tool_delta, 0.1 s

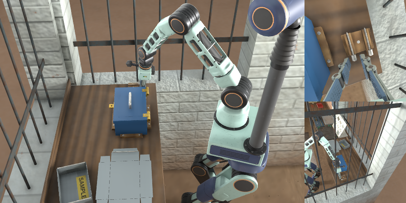R -61 1150 1388, -11 97 22, -3 -22 97, 30. Base. Camera 1186, 0 67 74, 100 1 0

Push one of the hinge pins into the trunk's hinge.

R500500500500500500470 B500500500
